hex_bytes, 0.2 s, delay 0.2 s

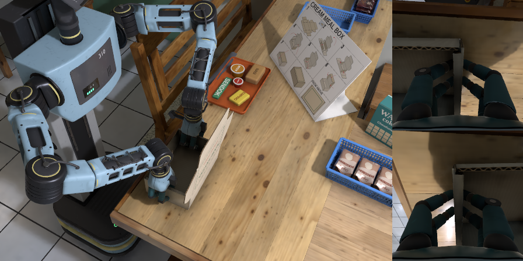R -97 1107 678, 2 100 3, 44 -3 90, 3, tips 19 -10 128, 19 9 128, -19 9 128, -19 -10 128. L -4 1107 887, -2 100 -3, 43 3 90, 3, tips 18 11 128, 19 -8 127, -19 -8 127, -19 11 127. Base. Camera 1139, 1 76 65, 100 -1 0

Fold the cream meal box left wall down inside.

6D789A804801808828FFF8007E480D80082081D80081C81B8007E281A6B08AE7FE7FE808831FFC80080F8138007E18138007EE811800819813800800800
